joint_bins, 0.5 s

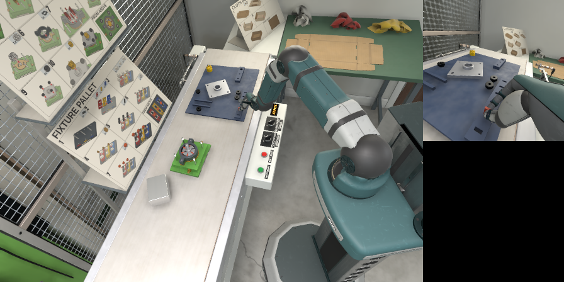R joints 75 72 87 -27 47, 268 -628 32, 51 -19 -84, -35 -94 0, 0, tips 16 40 124, 17 55 125, 6 44 68. Torso joints 866. Base. Camera 425 347 1077, 1 -61 -79, -98 13 -12

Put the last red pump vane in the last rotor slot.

122 105 150 129 129 1 128 128 128 128 128 128 128 128 125 128 128 128 128
